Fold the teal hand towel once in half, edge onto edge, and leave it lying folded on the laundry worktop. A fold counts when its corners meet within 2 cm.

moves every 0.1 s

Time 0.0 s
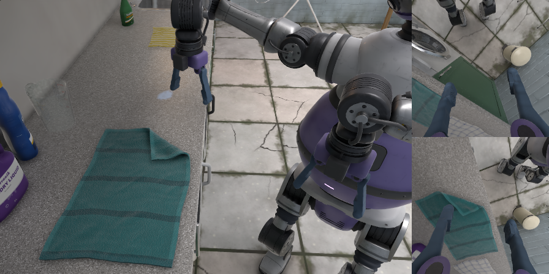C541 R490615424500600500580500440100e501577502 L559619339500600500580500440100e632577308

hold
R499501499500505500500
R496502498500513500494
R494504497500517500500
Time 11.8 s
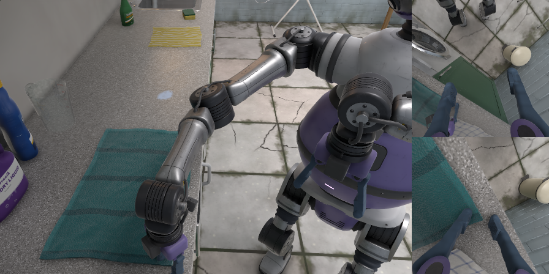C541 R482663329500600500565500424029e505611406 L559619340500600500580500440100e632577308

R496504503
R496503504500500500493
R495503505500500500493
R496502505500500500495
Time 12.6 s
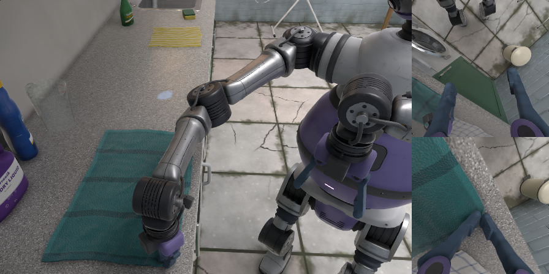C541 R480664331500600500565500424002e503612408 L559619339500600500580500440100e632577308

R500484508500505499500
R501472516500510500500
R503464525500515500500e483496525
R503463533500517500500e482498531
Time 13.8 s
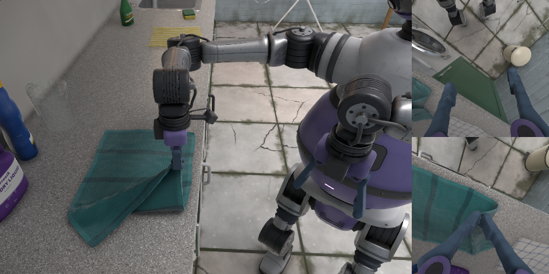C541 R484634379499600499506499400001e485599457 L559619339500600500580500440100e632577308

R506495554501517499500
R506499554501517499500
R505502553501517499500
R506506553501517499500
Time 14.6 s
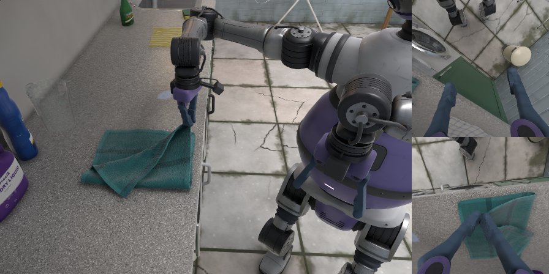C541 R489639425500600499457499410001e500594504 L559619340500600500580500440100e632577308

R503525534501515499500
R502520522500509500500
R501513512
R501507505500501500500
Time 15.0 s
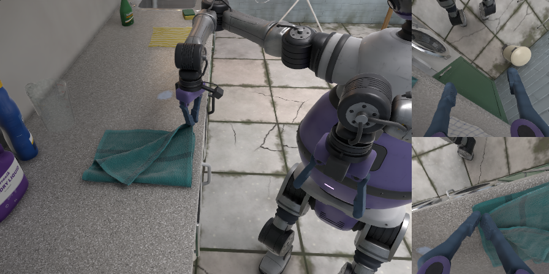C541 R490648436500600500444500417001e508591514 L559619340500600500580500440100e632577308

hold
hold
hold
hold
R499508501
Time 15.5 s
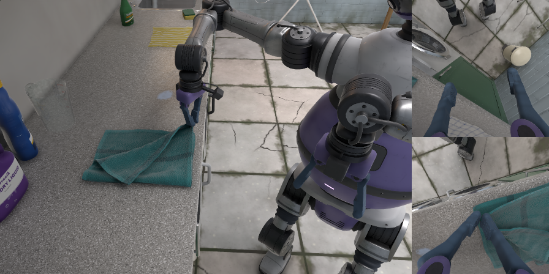C541 R490649436500600500444500417001e508591514 L559619339500600500580500440100e632577308

R499517503
R500522504
R500523504
R500519503
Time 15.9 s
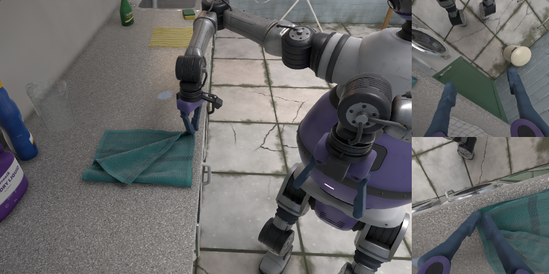C541 R490658438500600500444500417001e509590514 L559619339500600500580500440100e632577308

R500513502500500500524
hold
R500500500
R499497499
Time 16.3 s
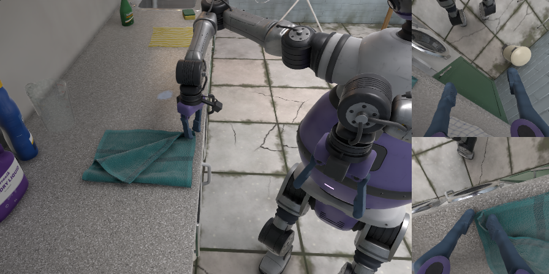C541 R490660438500600500444500417025e509590514 L559619339500600500580500440100e632577308

R499495499
R498488498500498500500
R495481494500495500500
R487476484500489500500
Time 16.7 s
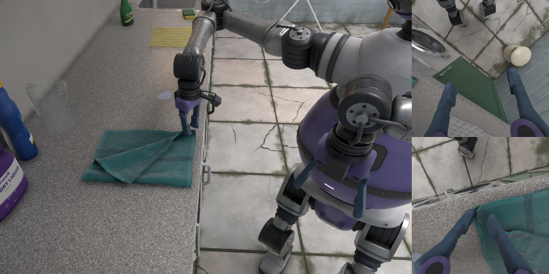C541 R488654436500600500449500414025e508590514 L559619340500600500580500440100e632577308

R478476474500484500505
R472480467500483500500
R469486463500482500510
R467491461500482500500
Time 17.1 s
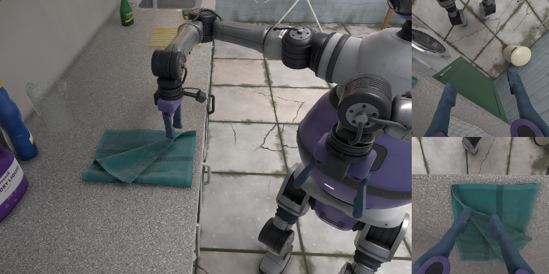C541 R476646421501600500474500404035e498596500 L559619340500600500580500440100e632577308

R467494461500482501500
R467497460500482501500e480508456
R467499460500482501500
R466500460500482501500
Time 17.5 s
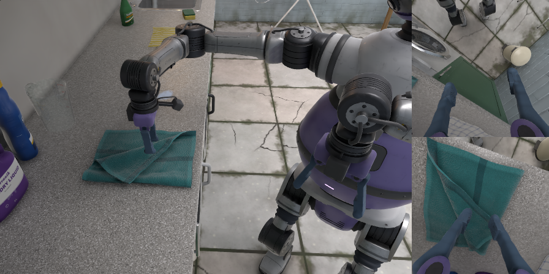C541 R461644403501600500501500400035e489600480 L559619339500600500580500440100e632577308

R466502462500482501500
R469503465500482501500
R473504469499483502500
R481503478499490502500
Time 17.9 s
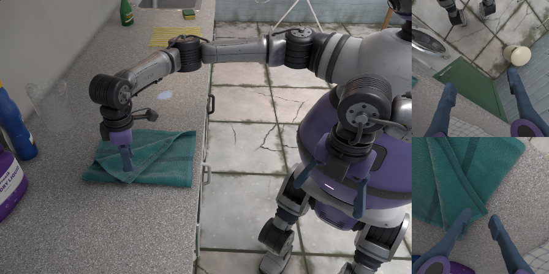C541 R449646388501600500526500403035e485602460 L559619339500600500580500440100e632577308

R488502488
R494501495500500501500
hold
hold
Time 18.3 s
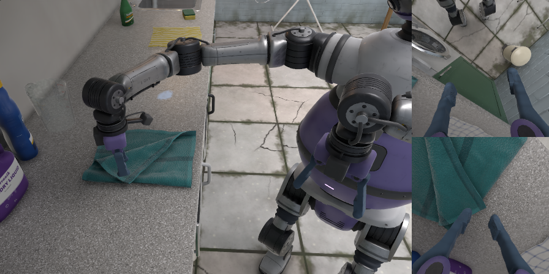C541 R447646386500600500527500404035e485602455 L559619339500600500580500440100e632577308

hold
hold
R502507497
R504515494
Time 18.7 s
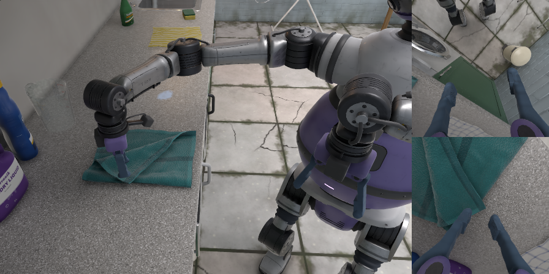C541 R448648385500600500527500404035e485602455 L559619339500600500580500440100e632577308

R505522493
R504525495
R503525497
R501522498
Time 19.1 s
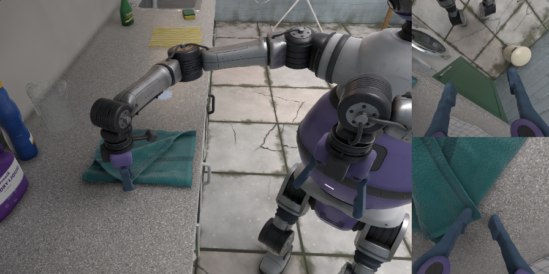C541 R449659383500600500527500404035e486606454 L559619339500600500580500440100e632577308

R500517499
R500511500500500500490
R499506502
R499503504500500500483
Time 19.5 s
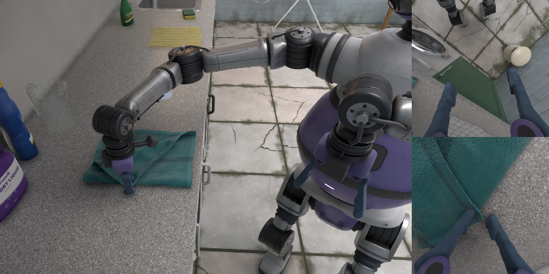C541 R449662384500600500527500404021e486608454 L559619340500600500580500440100e632577308

R499502505
R499502505500500500492
R498502507500500500492
R498501506500500500495
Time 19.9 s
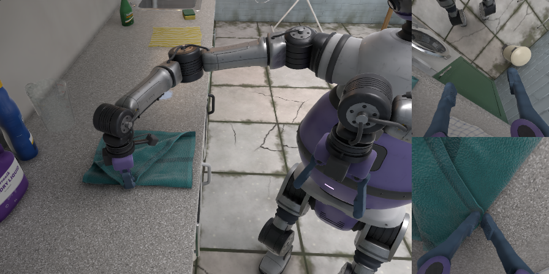C541 R448662386500600500527500404002e486608456 L559619339500600500580500440100e632577308

R498501505
hold
hold
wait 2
R499493502500499501500
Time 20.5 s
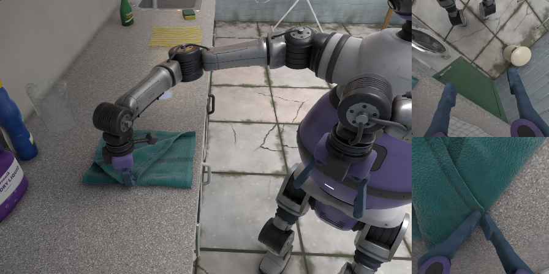C541 R448662387500600500527500404002e486608457 L559619339500600500580500440100e632577308

R497484506500497502500
R494473513500496502500
R490465521500495503500
R487465529500495503500
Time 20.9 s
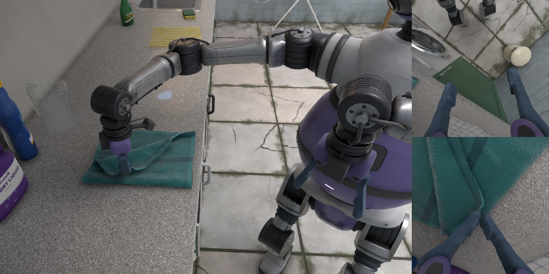C541 R445652392496600500532501405002e486603463 L559619339500600500580500440100e632577308

R484468535500495503500
R482474540501495503500
R480480544501494504500
R479486545500494504500
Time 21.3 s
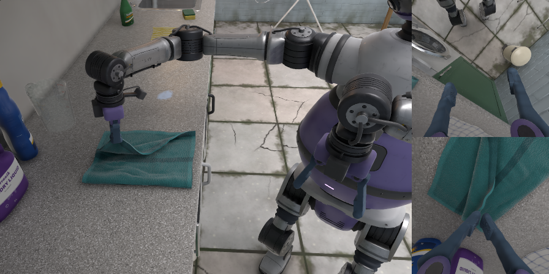C541 R438640409491600500540503408002e487599475 L559619339500600500580500440100e632577308

R479492546500495503500
R479500546501495503500
R480508545501495504500
R483516538501495504500
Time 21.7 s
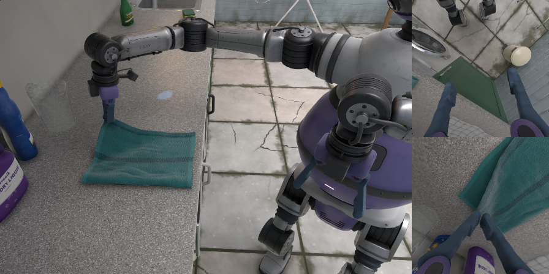C541 R428639430486599499546506412002e491598487 L559619339500600500580500440100e632577308

R486521530501495503500
R491519519500497502500
R495513510
R499506504
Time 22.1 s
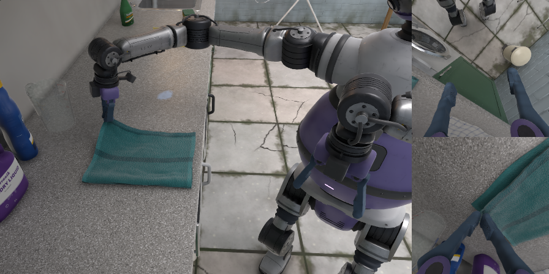C541 R424647439483599499550507414002e493598492 L559619340500600500580500440100e632577308

R500502501
hold
hold
hold
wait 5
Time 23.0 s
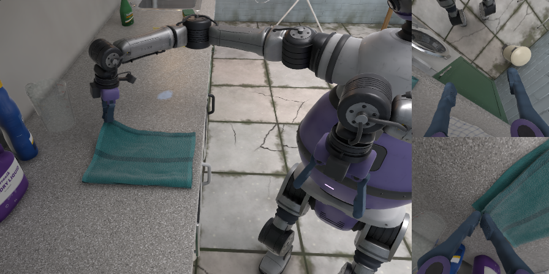C541 R424648439483599499550508414002e493598493 L559619339500600500580500440100e632577308

R497508500
R495517501
R494523501
R494524501
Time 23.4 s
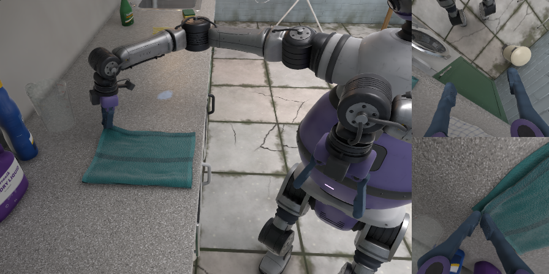C541 R422655439483599499550508414002e493599492 L559619340500600500580500440100e632577308

R496519501
R498513501500499501524
hold
R500500500500500500500
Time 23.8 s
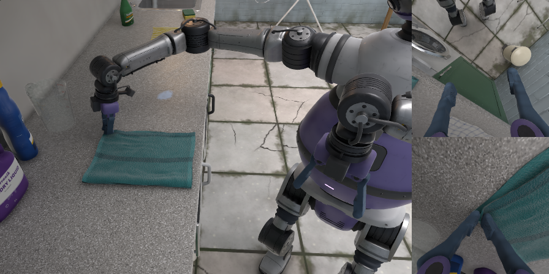C541 R421660440483598499551508414012e493600491 L559619339500600500580500440100e632577308

R500497500
R500495500
R500488500
R502480500500500499500
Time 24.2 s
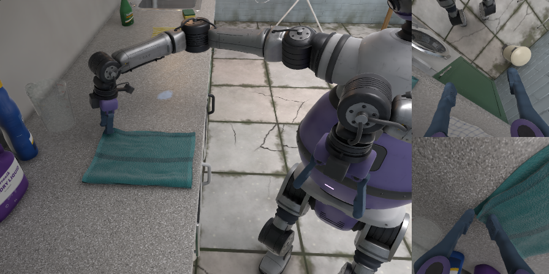C541 R421656440483599499551508414026e493600491 L559619339500600500580500440100e632577308

R505470500500500497500
R509462501500500495508
R515458502501500494500
R521458502501500494533
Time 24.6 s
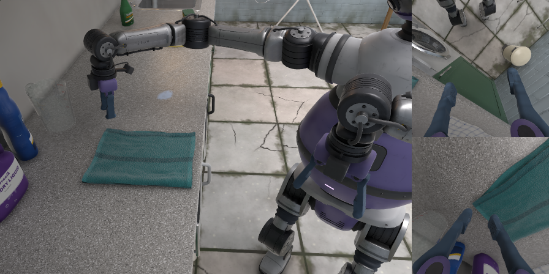C541 R426639440490599499551504414038e493598491 L559619339500600500580500440100e632577308

R526461503501501494500
R531465503500501494540
R532472504500500494527
R530480504501500495524
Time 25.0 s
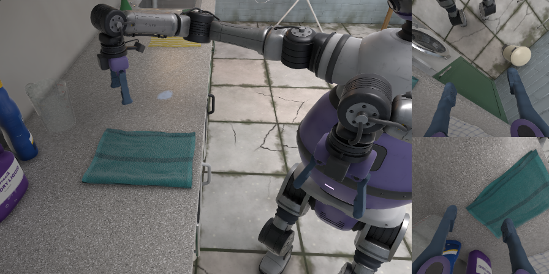C541 R439625442498600500551501414093e494595495 L559619339500600500580500440100e632577308

R522488503501500496500
R513494501
R506498500
hold
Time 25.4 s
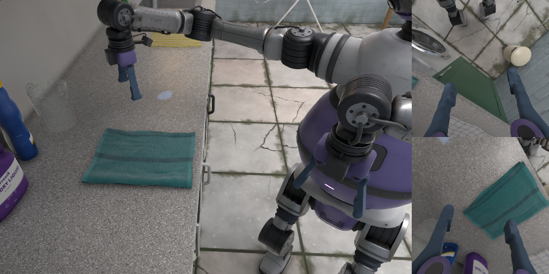C541 R445622443500600500551500414100e496594497 L559619340500600500580500440100e632577308

hold
hold
hold
hold
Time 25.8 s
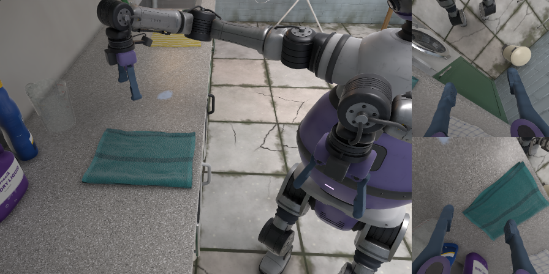C541 R444622442500600500551500414100e496594497 L559619339500600500580500440100e632577308

hold
hold
hold
hold
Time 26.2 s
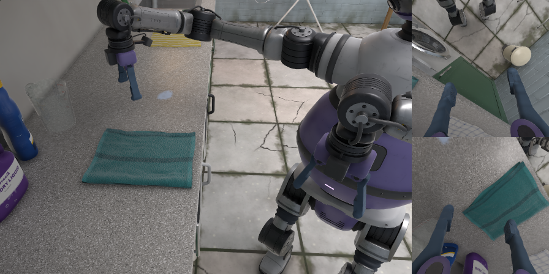C541 R444622442500600500551500414100e496594497 L559619339500600500580500440100e632577308

done
